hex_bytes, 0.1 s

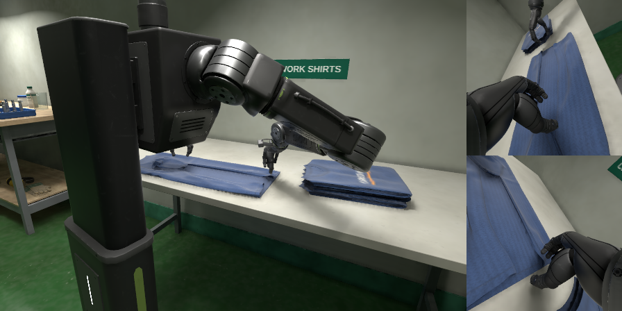R 140 333 922, -1 100 7, -16 -7 98, 43, tips 12 11 105, 18 67 105, 3 67 105, -11 68 102, -23 69 91. L -213 311 1018, -1 100 0, -100 -1 -8, 44, tips 12 -11 105, 18 -67 105, 3 -68 105, -10 -68 102, -24 -70 92. Base. Camera 408, 0 30 96, 100 -1 0

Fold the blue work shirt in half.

8237D97F58068057AB75C8008008008008008008008008008008008008008008007BC76D7E38067F683E749800800800800800800800800800800800800800800800800800800
